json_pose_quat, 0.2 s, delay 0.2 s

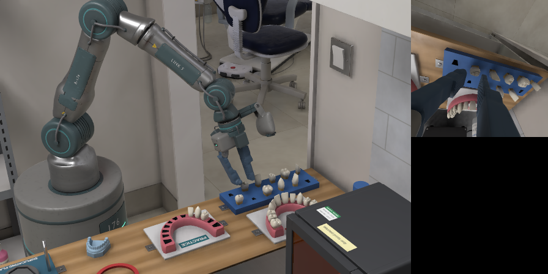R 602 49 55, 33 -4 -94, 56 81 17, 28. Camera 1175 -1347 958, -40 80 -46, 90 43 -4
{"arm": {"position": [0.602, 0.049, 0.055], "rotation": [0.167, 0.305, 0.937, 0.035], "gripper": 0.028}}

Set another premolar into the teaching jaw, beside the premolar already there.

{"arm": {"position": [0.603, 0.048, 0.037]}}
